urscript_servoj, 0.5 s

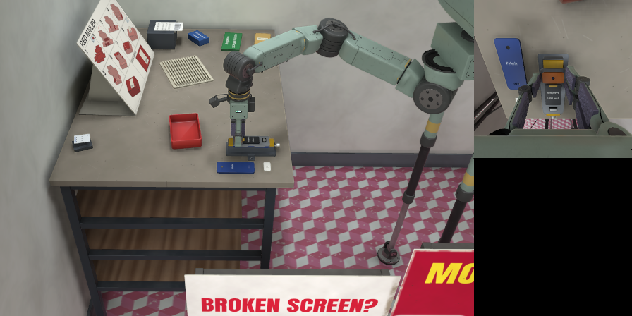R joints 40 105 -92 75 -75 92 43, 828 -22 56, 0 0 -100, -14 -99 0, 44. Torso joints 569. Base. Camera 1027 1230 1034, -12 -76 -64, -99 14 1
servoj([0.7068, 1.8322, -1.6015, 1.3147, -1.3097, 1.6084, 0.7517])
rq_move(162)
set_torso([0.569])
set_base([0.000, 0.000, 0.0000])

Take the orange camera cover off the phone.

servoj([0.7057, 1.8305, -1.6032, 1.3140, -1.3109, 1.6067, 0.7517])
rq_move(192)
